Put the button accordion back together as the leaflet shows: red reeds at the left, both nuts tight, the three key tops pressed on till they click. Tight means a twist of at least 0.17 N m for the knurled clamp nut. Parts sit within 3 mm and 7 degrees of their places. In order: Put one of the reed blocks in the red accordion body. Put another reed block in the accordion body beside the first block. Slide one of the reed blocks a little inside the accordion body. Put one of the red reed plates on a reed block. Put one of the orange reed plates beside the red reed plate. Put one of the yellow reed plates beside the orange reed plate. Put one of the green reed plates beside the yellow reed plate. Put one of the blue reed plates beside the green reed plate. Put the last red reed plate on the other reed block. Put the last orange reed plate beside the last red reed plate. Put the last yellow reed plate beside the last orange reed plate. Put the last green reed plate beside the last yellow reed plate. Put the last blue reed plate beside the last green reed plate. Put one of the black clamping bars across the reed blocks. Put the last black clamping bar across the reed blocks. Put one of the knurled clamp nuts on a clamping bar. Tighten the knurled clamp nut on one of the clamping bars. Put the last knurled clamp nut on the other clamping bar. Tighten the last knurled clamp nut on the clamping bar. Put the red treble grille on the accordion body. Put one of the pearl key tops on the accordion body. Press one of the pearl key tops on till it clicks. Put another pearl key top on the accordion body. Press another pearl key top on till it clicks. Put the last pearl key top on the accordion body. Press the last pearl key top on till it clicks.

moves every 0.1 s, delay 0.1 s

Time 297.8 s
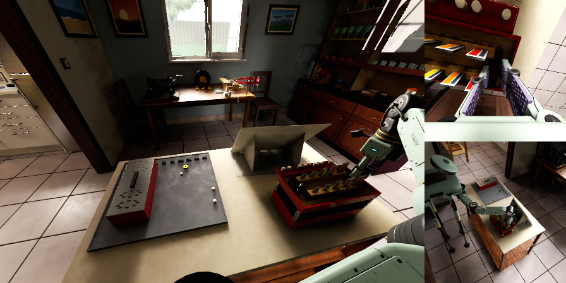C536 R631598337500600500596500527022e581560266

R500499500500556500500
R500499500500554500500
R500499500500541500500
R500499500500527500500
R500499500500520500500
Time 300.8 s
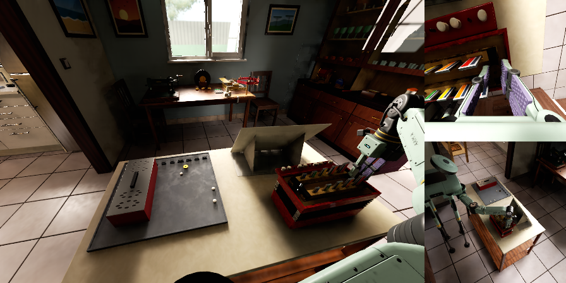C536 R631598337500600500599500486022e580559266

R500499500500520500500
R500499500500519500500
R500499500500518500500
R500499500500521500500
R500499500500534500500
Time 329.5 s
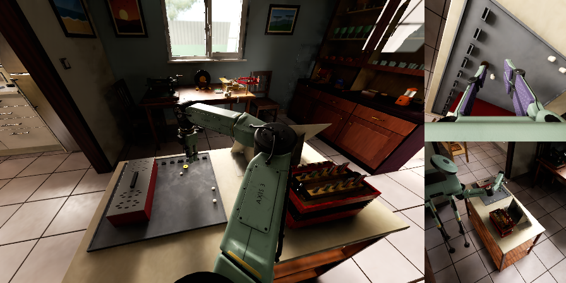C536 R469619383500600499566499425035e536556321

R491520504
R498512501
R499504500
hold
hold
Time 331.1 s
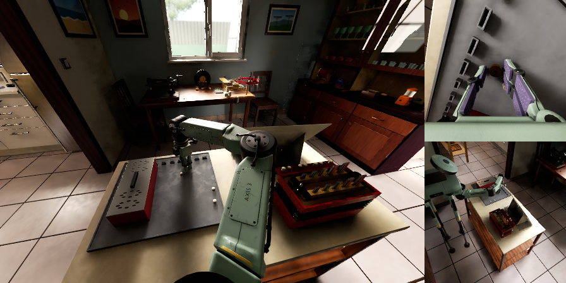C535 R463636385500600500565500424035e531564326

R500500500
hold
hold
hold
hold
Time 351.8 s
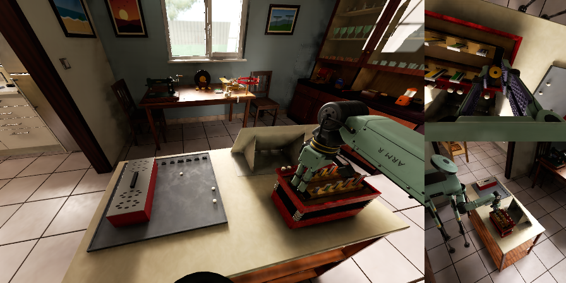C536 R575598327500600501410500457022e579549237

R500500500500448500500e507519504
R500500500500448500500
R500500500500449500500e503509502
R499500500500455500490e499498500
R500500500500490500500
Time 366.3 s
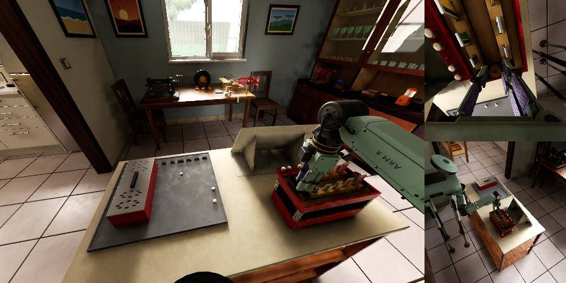C536 R575598327500600500489500401025e582556239

R500500500500547500500
R500500500500552500500
R500500500500553500500e496491499
R500500500500545500515e500501500
R500500500500510500506
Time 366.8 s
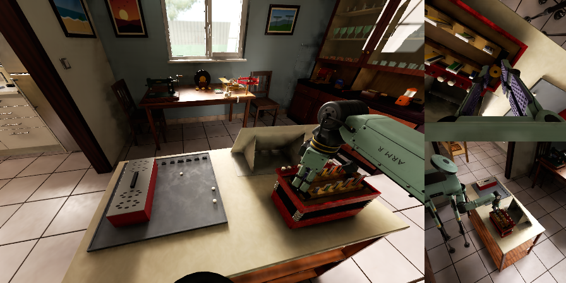C535 R575598327500600500418500443023e579549237

R500500500500471500500
R500500500500452500500
R500500500500448500500e507519505
R500501500500448500500
R500501500500456500490e500500500
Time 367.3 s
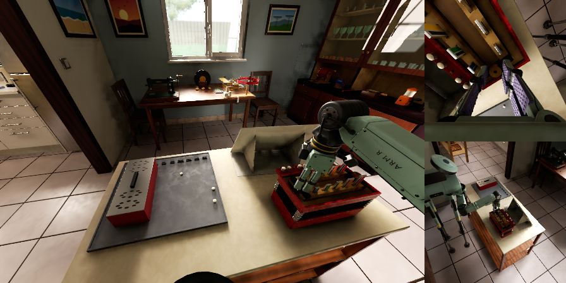C535 R575598327500600500463500407029e582555239

R500500500500491500500
R500499500500529500500
R500499500500548500500
R500499500500552500500
R499499500500553500500e497492499
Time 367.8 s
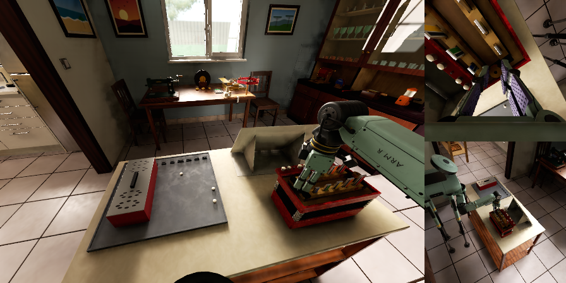C535 R575598327500600500444500417023e580552238

R499499500500548500500e499498501
R499499500500530500500
R499499500500511500500
hold
hold
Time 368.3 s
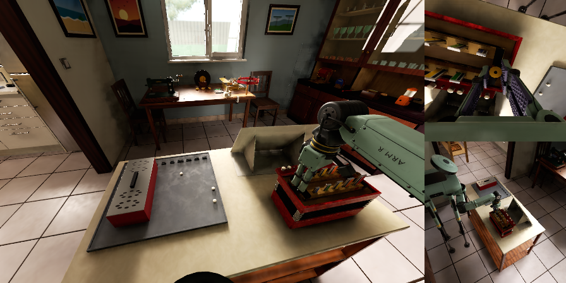C536 R575598327500600500408500460022e579548237

R499499500500478500515
R499499500500457500507
R499499500500448500500
R499499500500448500500
R499499500500447500500
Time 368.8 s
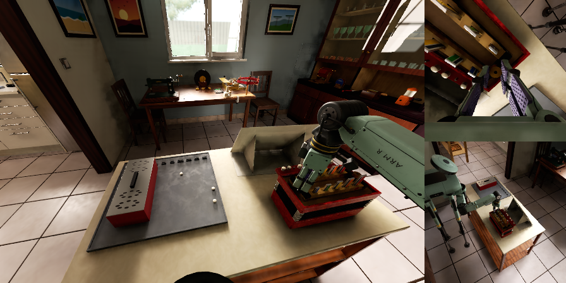C536 R575598327500600500444500417023e581553238

R500499500500453500494e501503501
R500500500500490500500
R500500499500529500500
R500500500500548500500
R500500500500552500500
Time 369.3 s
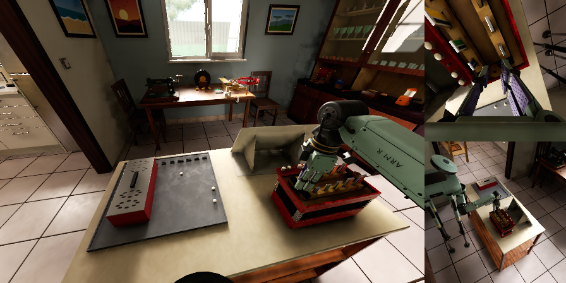C535 R575598327500600500461500408023e581553238

R500500500500552500500e498495500
R500500500500545500515
R500500500500510500506
R500500500500471500500e505512503
R500500500500451500500
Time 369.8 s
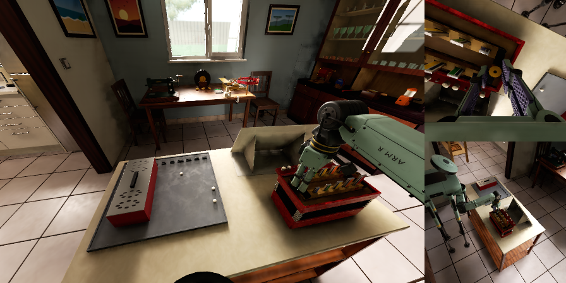C535 R575598327500600500419500442029e579548237

R501500500500448500500
R500500500500448500500
R500500500500456500490
R500501500499490500500e499496500
R500500500499528500500
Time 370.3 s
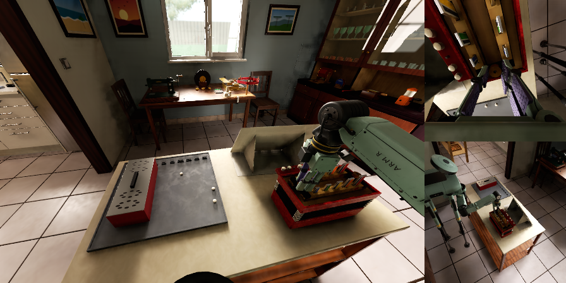C536 R575598327500600500489500401024e582557239

R500500500500548500500
R500500500500552500500
R500500500500553500500e494485498
R500500500500544500514e497493499
R499500500500509500506
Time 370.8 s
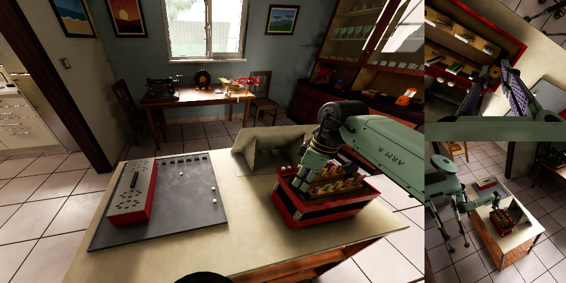C535 R576598327500600500418500443023e579549237

R499500501500472500500
R500500501500452500500
R501500500500449500500
R500500499500449500500e506518504
R500500500500455500490e504512503
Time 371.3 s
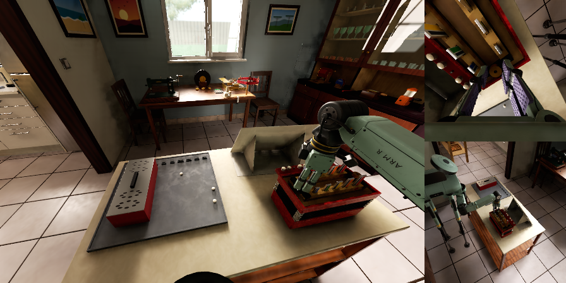C535 R575598327500600500462500407029e581554238

R500500500500490500500
R500500500500528499500
R500500500500548500500
R500500500500551500500
R500500500500553500500
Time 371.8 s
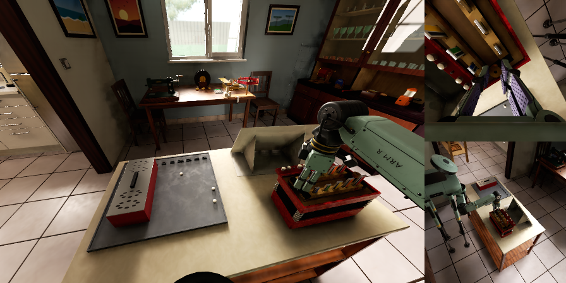C535 R575598327500600500445500417023e581553238

R500500500500546500515e499497500
R500500500500510500506
R500500500500472500500
R500500500500452500500e506518504
R499500500500449500500
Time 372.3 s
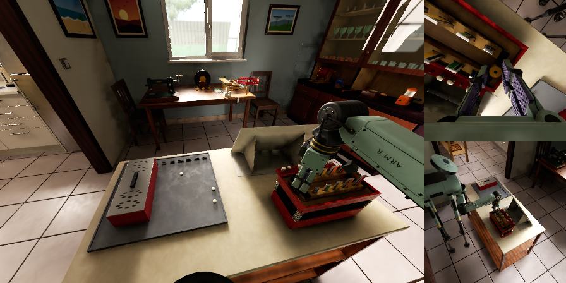C536 R575598327500600500430500428029e581552238

R500500500500448500500e503509503
R500500500500455500490e499496500
R500500500500490500500
R500500500500529500500
R500500500500548500500
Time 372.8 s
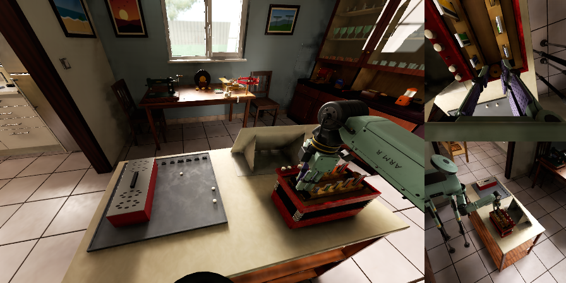C536 R575598327500600500478500402023e581554239

R500500500499552500500
R500500500499551500500e497493499
R500500500500548500500e501502500
R499500500500530500500
R499500500500512500500
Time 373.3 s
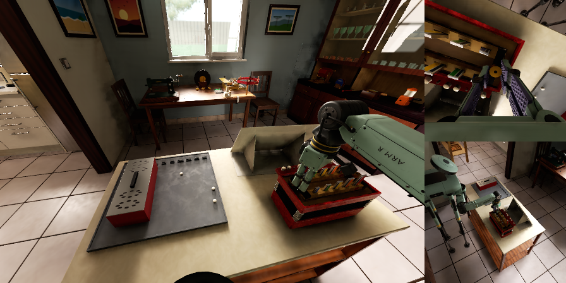C536 R575598327500600500410500456023e579549238

hold
hold
R499500500500479500515
R499500500500457500506
R499500500500448500500
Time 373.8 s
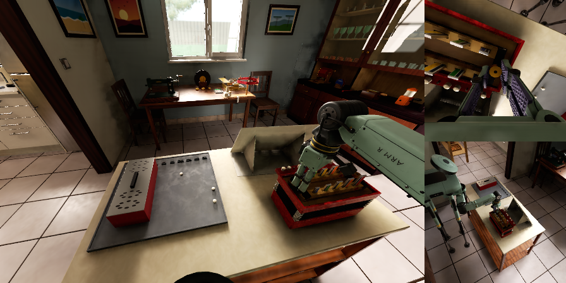C536 R575598327500600500418500443025e580550238

R500500500500447500500
R501500500500448500500
R501500500500451500500e501503500
R500500500500470500500
R500500500500489500500
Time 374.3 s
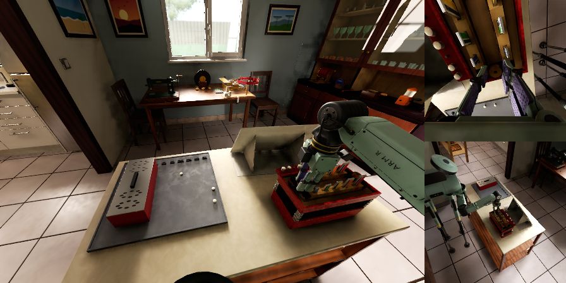C536 R575598327500600500494500400029e582556239

R500500500
R500500500500500500481
hold
hold
hold
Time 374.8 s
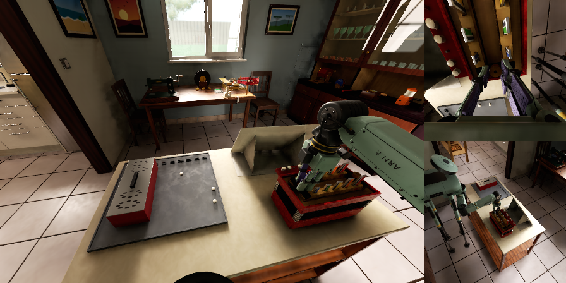C536 R575598327500600500499500400023e582556239

hold
hold
hold
hold
hold
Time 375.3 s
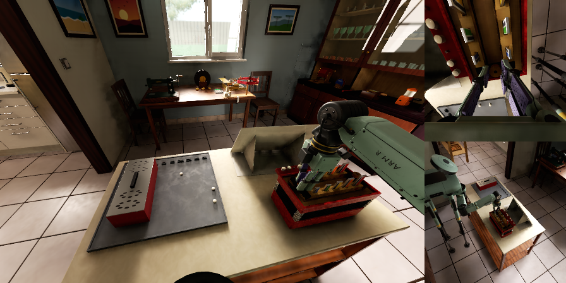C536 R575598327500600500498500400022e582556239

hold
R500501499
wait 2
R500501499500506500500
R500501499500511500500
R500501499500513500500
R500501499500514500500
R500501499500514500500
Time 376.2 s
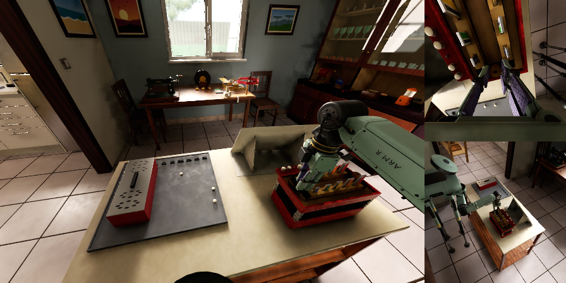C536 R575598327500600500486500401022e582555239

R500501499500513500500
R500501499500513500500
R500501499500514500500
R500501499500514500500
R500501499500514500500
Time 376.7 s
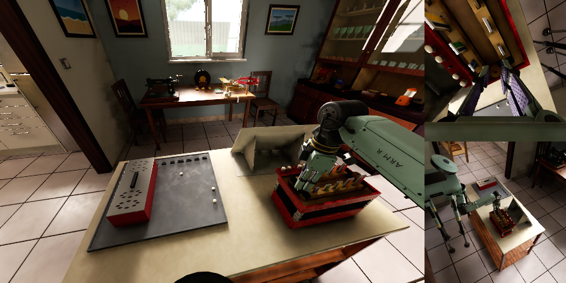C536 R575598327500600500463500407022e581552238

R500501499500514500500
R500501499500513500500
R500501499500513500500
R500501499500514500500
R500501499500514500500
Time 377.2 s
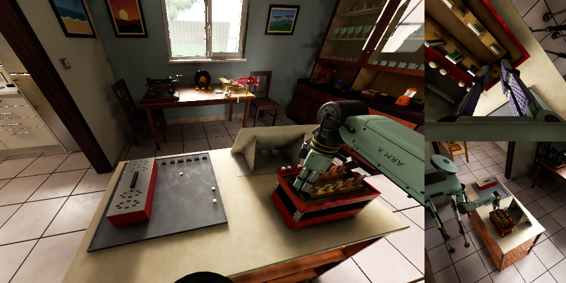C536 R575598327500600500441500419022e580550237

R500501499500514500500
R500501499500513500500
R500501500500513500500e501503501
R500501500500514500500e504510502
R500501500500514500500
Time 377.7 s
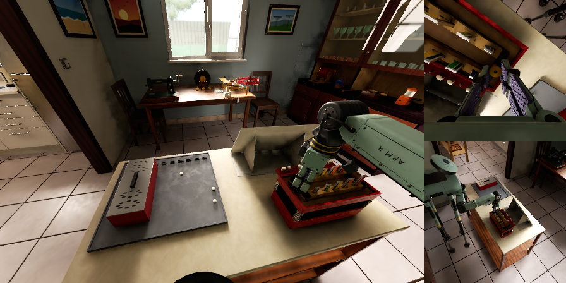C536 R576598327500600500424500436022e579548237

R500501500500514500500e501502500
R500501500500514500500
R500501500500514500500
R500501500500512500500
R500501500500508500500
